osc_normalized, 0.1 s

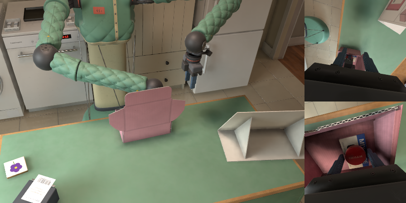R 807 149 34, 0 0 -100, -11 99 0, 69. L 798 322 248, 0 0 -100, 99 10 0, 50. Base. Camera 1851 -88 1092, -74 17 -66, 20 98 3

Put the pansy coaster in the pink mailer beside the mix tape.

[0.001, 0.000, 0.088, 0.000, 0.000, 0.000, -0.26, 0.000, 0.000, 0.000, 0.000, 0.000, 0.000, 0.09, 0.000, 0.000, 0.000]
